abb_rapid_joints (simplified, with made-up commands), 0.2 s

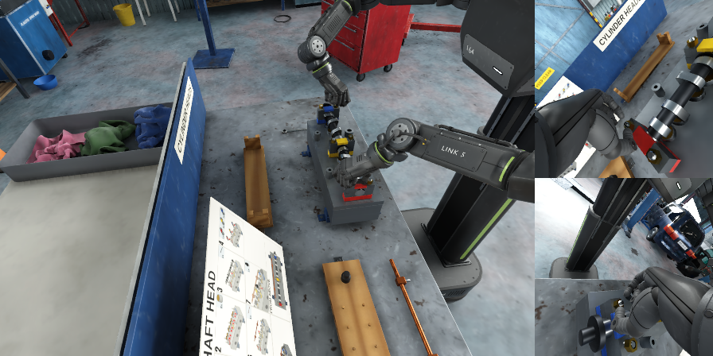R joints 85 45 -105 89 125 -75 -102, 445 -173 186, 0 1 -100, -71 70 1, 11, tips 14 23 90, 14 56 91, 5 36 62, -8 34 55, -17 33 50. L joints 76 58 -98 118 40 -53 61, 500 182 186, 0 0 -100, -96 27 0, 10, tips 15 -23 90, 15 -56 91, 5 -36 62, -8 -34 55, -18 -33 50. Torso joints 851. Base. Camera 710 674 773, 0 -68 -73, -99 9 -9
T_ROB_R: MoveAbsJ [84.5,44.9,-105.3,88.8,125.2,-74.9,-102.5], v10, fine, tool0;
T_ROB_R: g_MoveTo 10.7;
T_ROB_R: Set_thumb [14.1,22.7,90.4];
T_ROB_R: Set_index [14.3,56.0,91.5];
T_ROB_R: Set_middle [5.3,36.0,62.0];
T_ROB_R: Set_ring [-7.9,34.0,55.3];
T_ROB_R: Set_little [-17.5,32.7,50.3];
T_ROB_L: MoveAbsJ [75.8,58.1,-97.9,117.7,40.3,-53.4,61.4], v10, fine, tool0;
T_ROB_L: g_MoveTo 10.1;
T_ROB_L: Set_thumb [14.6,-23.4,90.4];
T_ROB_L: Set_index [14.7,-55.7,91.4];
T_ROB_L: Set_middle [5.2,-36.4,62.4];
T_ROB_L: Set_ring [-8.0,-33.7,55.2];
T_ROB_L: Set_little [-17.9,-32.6,49.7];
Set_torso [851.4];
Set_base [0.0,0.0,0.0];

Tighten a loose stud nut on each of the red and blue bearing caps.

T_ROB_R: MoveAbsJ [84.5,44.9,-105.3,88.8,125.1,-74.8,-102.4], v10, fine, tool0;
T_ROB_R: g_MoveTo 11.3;
T_ROB_R: Set_thumb [14.5,22.4,90.6];
T_ROB_R: Set_index [14.4,55.8,91.7];
T_ROB_R: Set_middle [5.3,36.1,62.2];
T_ROB_R: Set_ring [-8.0,34.1,54.8];
T_ROB_R: Set_little [-17.8,33.2,49.8];
T_ROB_L: MoveAbsJ [75.7,58.0,-98.0,117.6,40.3,-53.3,61.4], v10, fine, tool0;
T_ROB_L: g_MoveTo 10.2;
T_ROB_L: Set_thumb [14.7,-23.8,90.4];
T_ROB_L: Set_index [14.4,-55.3,91.1];
T_ROB_L: Set_middle [5.2,-36.5,62.6];
T_ROB_L: Set_ring [-8.1,-33.7,54.8];
T_ROB_L: Set_little [-17.2,-32.6,49.0];
Set_base [0.1,0.0,0.0];
